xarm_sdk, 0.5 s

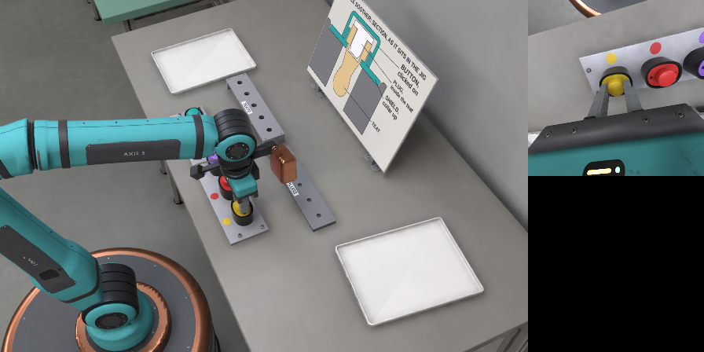R 423 37 912, 1 0 -100, -28 96 0, 26. Camera 407 -778 2003, 6 63 -78, 99 -13 -4
arm.set_servo_cartesian([422.9, 37.5, 911.8, -179.7, 0.2, -163.6])
arm.set_gripper_position(204)

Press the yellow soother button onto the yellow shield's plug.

arm.set_servo_cartesian([422.5, 37.0, 908.0, -179.7, 0.2, -163.6])
arm.set_gripper_position(0)
